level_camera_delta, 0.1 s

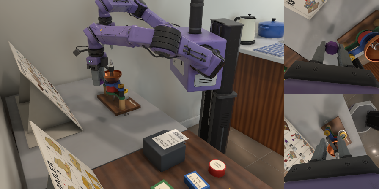R -189 324 1241, -1 100 3, 98 0 19, 33. L -201 414 988, 0 100 0, 33 0 95, 36. Base. Camera 613, -1 44 90, 100 2 0

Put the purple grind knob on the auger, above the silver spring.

R482501570504509501500 L510442522500517500490 B500500500
